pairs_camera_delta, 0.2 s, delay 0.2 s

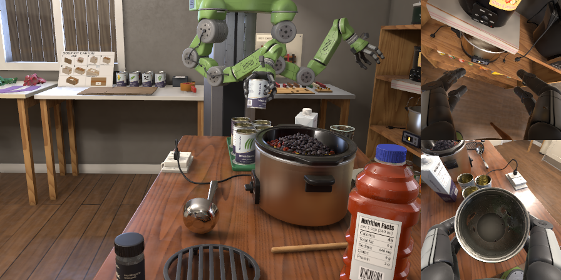R 187 -179 1559, -30 80 -52, -92 -11 37, 55, tips 19 -35 146, 18 36 146, -18 41 146, -18 -39 146. L 844 -403 2039, 70 71 8, 21 -9 -97, 91, tips 18 54 146, 18 -53 147, -18 -54 147, -18 54 146. Base. Camera 444, 1 -96 -26

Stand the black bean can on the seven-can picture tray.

R: position x=-5 y=+2 z=+11 grip=-15 thumb thumb_x=+0 thumb_y=+16 thumb_z=-4 index index_x=+0 index_y=-27 index_z=-7 middle middle_x=+0 middle_y=-28 middle_z=-6 ring ring_x=+0 ring_y=+27 ring_z=-6 | L: position x=+0 y=+0 z=+0 rotation rx=+0.0 ry=+0.0 rz=-0.1 | base forward=+0 left=+0 turn_left=+0.0
